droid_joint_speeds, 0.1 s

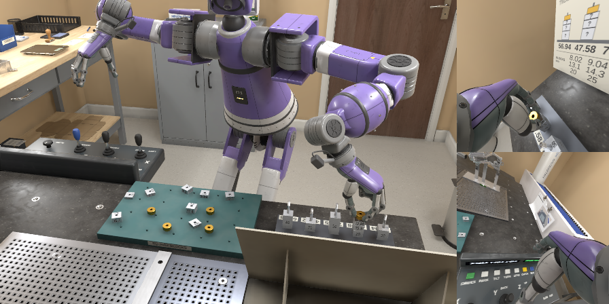R joints 125 96 -70 143 81 -92 61, 351 -333 272, 0 0 -100, 95 -30 0, 96, tips 15 -12 123, 21 106 124, 4 106 125, -13 107 122. L joints 105 83 -92 108 55 -101 124, 391 510 89, -1 0 -100, 16 -99 -1, 14, tips 16 -32 124, 24 -59 125, 7 -62 125, -10 -40 62. Torso joints 439. Camera 1225 640 695, -76 -44 -48, -50 87 -1

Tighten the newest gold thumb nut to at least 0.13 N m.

[0.00, 0.00, 0.00, 0.00, 0.00, 0.00, 0.00, 0.00, 0.000, 0.000, 0.000, 0.000, 0.000, 0.000, 0.000, 0.000, 0.000, 0.000, 0.000, 0.000, -0.17, 0.65, 0.03, 0.52, -0.49, 1.24, -1.50, 0.99, 0.000, 0.000, 0.000, 0.000, 0.000, 0.000, 0.000, 0.000, 0.000, 0.000, 0.000, -0.014, 0.000]
